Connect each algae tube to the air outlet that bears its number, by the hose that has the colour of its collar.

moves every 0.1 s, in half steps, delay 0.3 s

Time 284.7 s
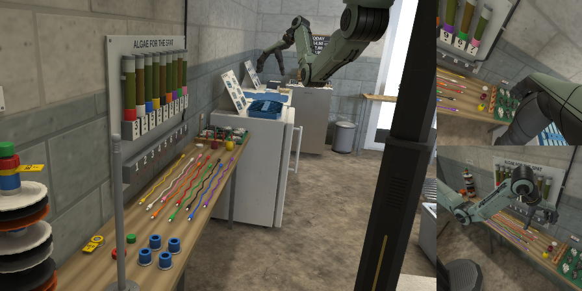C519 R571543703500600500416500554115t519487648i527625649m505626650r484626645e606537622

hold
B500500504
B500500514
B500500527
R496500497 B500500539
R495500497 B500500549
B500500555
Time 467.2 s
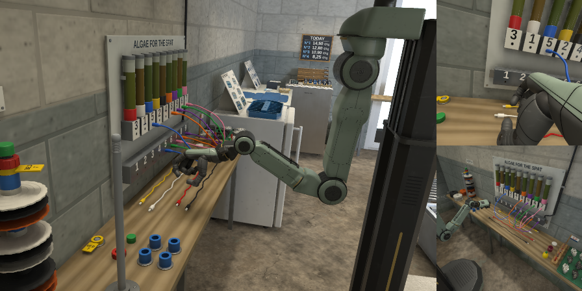C519 R479630531457585470417476550018t522531629i523583630m508553589r487549580e609623528

R512556519493466492500
R513550548493474494500
R512542572497484495500
R503528572
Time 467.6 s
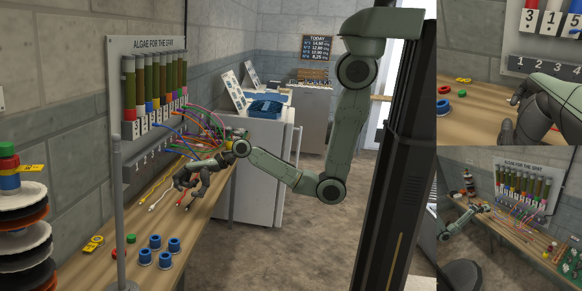C519 R482642531473586456405483527018t522531629i523583630m508553589r487549580e607623530

R494516558
R493508531
hold
hold
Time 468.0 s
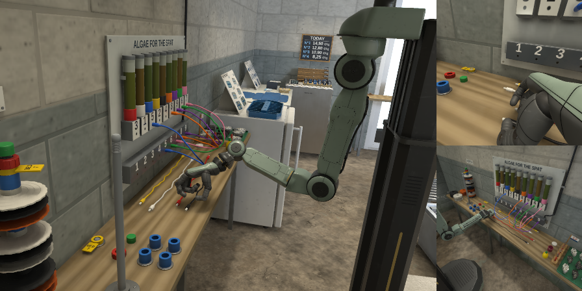C519 R484650544479585451402486517018t522531629i523583630m508553589r487549580e602623533

hold
R501516496500498500500t500503500i500497500
R500532492500494500500t500504500i501496500
R498538489500494500500i501495500
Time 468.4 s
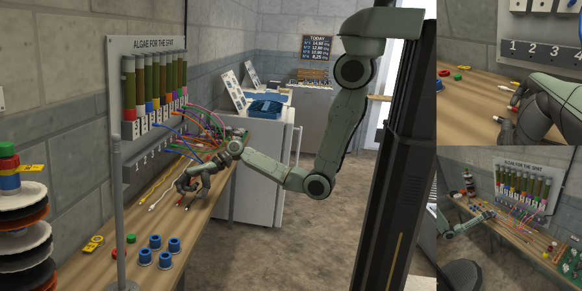C519 R483651548479585452402486517018t522531629i523583630m508553589r487549580e600622534

R498536491500496500500t500503500i501495500
R501528496i500496500
R500518498t500502500i500496501
R500510500t500502500i500496501
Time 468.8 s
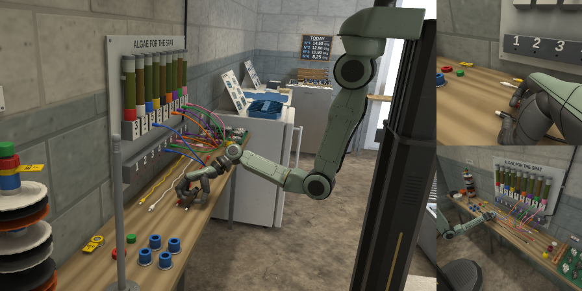C519 R483657546481585451402486514012t522534629i524579630m508553589r487549580e600622534

Rt499502500i500495500
Rt499503500i500500499
R500506498t499503500
hold
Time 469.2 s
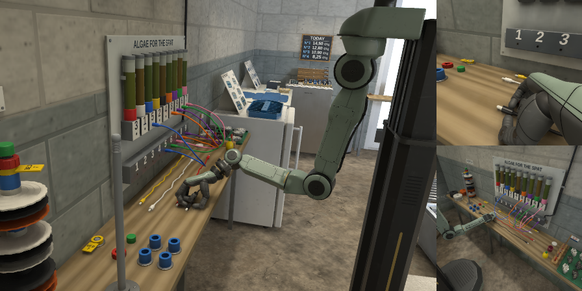C519 R483661546481585451402486513006t523537628i524573631m508553589r487549580e600622534

Rt499503501
Rt499503501
Rt499503501
Rt499499501
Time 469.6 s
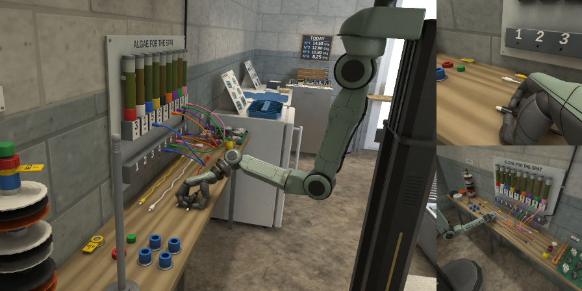C519 R484661546481585451402486513003t523540628i524573630m508553589r487549580e600622534

Rt499501499i501497499m500500499r500500499
Rt499505497i501493497m500500496r500500496
Rt500508496i502490496
R500502500m500500496r500500496
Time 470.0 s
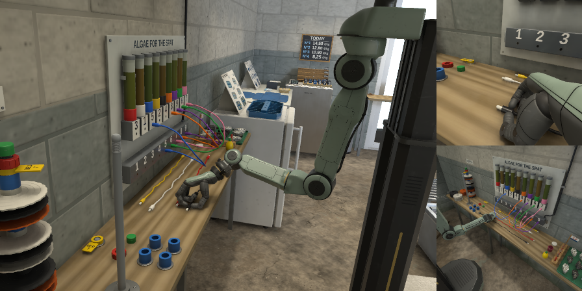C519 R484661546481585451402486513001t524543628i524574630m508553589r487549580e600622534

Rm500500496r500500497
Rt500509496i501491496m500500496r500500497
Rm500500496r500501497
Rm500500496r500501497
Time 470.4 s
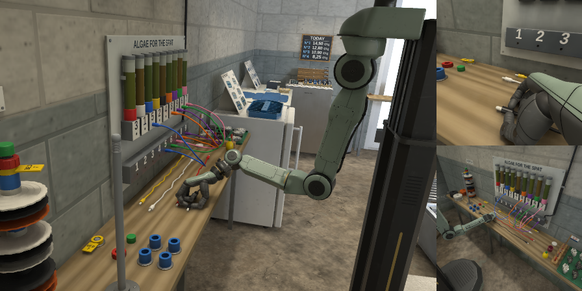C519 R484661545481585451402486513000t523544627i525571630m508553585r487549575e600622534

hold
Rm500500497r500501497
hold
Rm500501498r500501498
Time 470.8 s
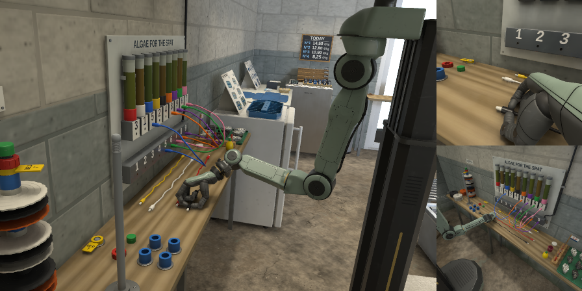C519 R484661545481585451402486513000t523544628i524571630m508553580r487550571e600622534

hold
R500498500
R503478496
R506460489t500507497i501492496r500501499
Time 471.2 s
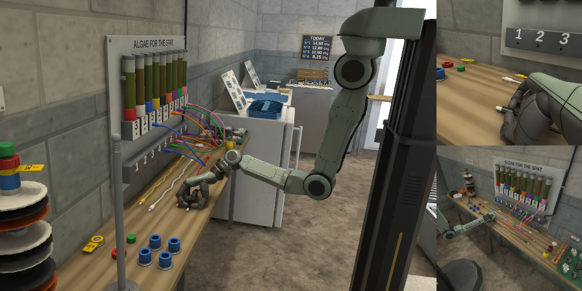C519 R484661545481585451402486513000t523544628i524571630m508553576r487551568e600622534

R504456472t500504499i501495498m500500499
R500460451t500505498
R494460429498500502500t501506497i501494497
R489454416496502501500t501507496i501493496
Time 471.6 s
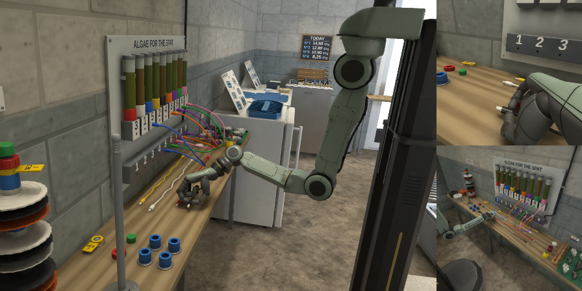C519 R484655544481585451402486514000t522544628i524571630m508554576r487552567e601622534

R483436425495506503500t501508496i501492496
R479416443493508505500t501509496i502491496
R478406457491510504500
R479402463491510504500
